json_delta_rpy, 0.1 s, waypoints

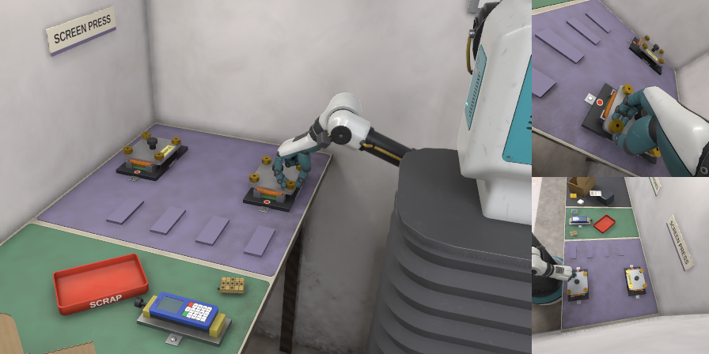R 386 -276 54, 0 0 -100, 100 -9 0, 14, tips 10 32 124, 25 62 125, 6 60 125, -10 43 56, -22 42 51. Base. Camera 197 781 687, 20 -84 -50, -97 -25 4

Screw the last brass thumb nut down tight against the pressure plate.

{"arm": {"position": {"x": 0.2, "y": 0.7, "z": 0.1}, "rotation": {"roll": 0.1, "pitch": 0.0, "yaw": -2.5}, "grip": 0.01, "thumb": {"thumb_x": 18.0, "thumb_y": 33.1, "thumb_z": -15.0}, "index": {"index_x": -3.9, "index_y": -17.1, "index_z": -7.0}, "middle": {"middle_x": -1.0, "middle_y": -13.9, "middle_z": -7.3}, "ring": {"ring_x": -0.9, "ring_y": -0.1, "ring_z": -0.1}, "little": {"little_x": 0.3, "little_y": 0.0, "little_z": 0.0}}, "base": {"forward": 0.2, "left": 0.3, "turn_left": 0.1}}
